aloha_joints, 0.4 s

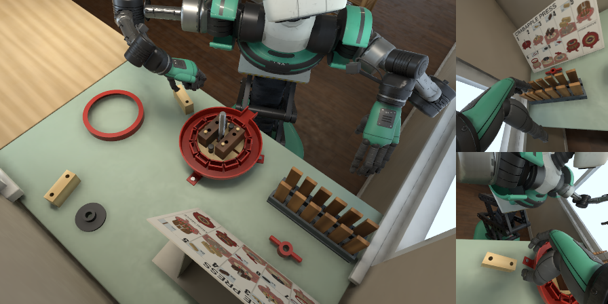R joints 112 87 -75 117 141 -103 -72, 338 -280 144, -7 1 -100, -45 89 4, 48, tips 15 16 124, 24 78 125, 6 79 125, -10 40 65, -21 39 60. L joints 102 51 -44 110 72 -105 42, 531 202 240, 0 -1 -100, -100 10 0, 96, tips 15 12 123, 21 -106 124, 4 -106 125, -13 -107 122, -28 -104 102. Torso joints 131. Base. Camera 975 -90 895, -50 -3 -87, -16 99 6
[1.776, 0.892, -0.777, 1.926, 1.259, -1.834, 0.739, 1.00, 0.015, 0.012, 0.123, 0.021, -0.106, 0.124, 0.004, -0.106, 0.125, -0.013, -0.107, 0.122, -0.028, -0.104, 0.102, 1.953, 1.510, -1.304, 2.049, 2.460, -1.796, -1.253, 0.50, 0.015, 0.016, 0.124, 0.024, 0.078, 0.125, 0.006, 0.079, 0.125, -0.010, 0.040, 0.065, -0.021, 0.039, 0.060, 0.131, 0.000, 0.000, 0.000]

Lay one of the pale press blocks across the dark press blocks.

[1.777, 0.893, -0.776, 1.927, 1.259, -1.835, 0.739, 1.00, 0.015, 0.012, 0.123, 0.021, -0.106, 0.124, 0.004, -0.106, 0.125, -0.013, -0.107, 0.122, -0.028, -0.104, 0.102, 1.843, 1.556, -1.356, 2.143, 2.338, -1.779, -1.553, 0.50, 0.015, 0.016, 0.124, 0.024, 0.078, 0.125, 0.006, 0.078, 0.125, -0.010, 0.040, 0.066, -0.021, 0.039, 0.059, 0.131, 0.000, 0.000, 0.000]
